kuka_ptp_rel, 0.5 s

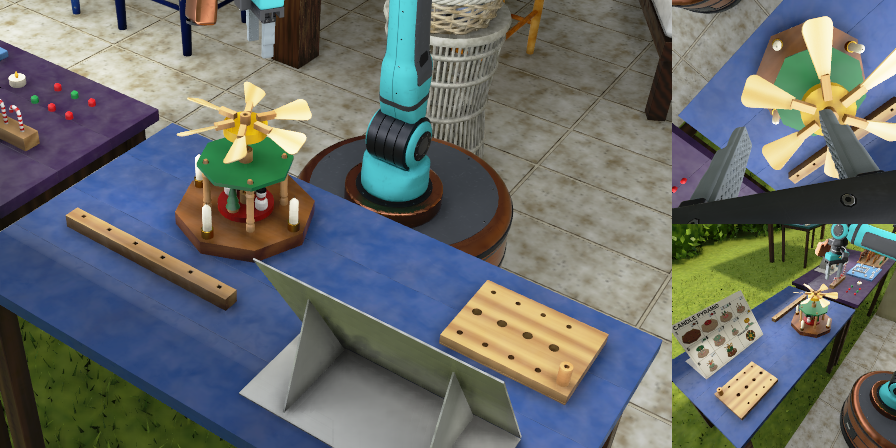R joints 2 -2 84 0 98 29, 624 -20 356, 1 0 -100, 52 86 0, 60. Camera 1942 958 1230, -67 -40 -62, -54 84 5

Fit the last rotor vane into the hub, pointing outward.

PTP_REL {A1 0.01, A2 -0.98, A3 2.23, A4 0.00, A5 -1.21, A6 0.00}
